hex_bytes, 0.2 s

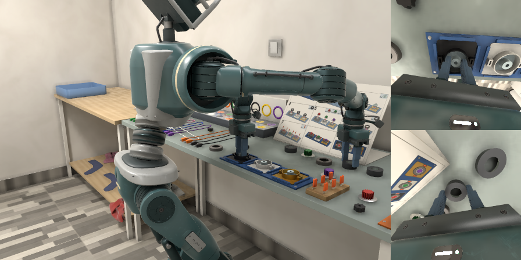R 526 430 1114, 0 100 0, 20 0 -98, 48. L 162 425 1216, -1 100 0, 44 1 -90, 24. Base. Camera 456, -1 26 96, 100 3 0

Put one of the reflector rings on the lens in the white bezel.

7EA80174B8008008009CE82C7FA72E8008008006E7800800800
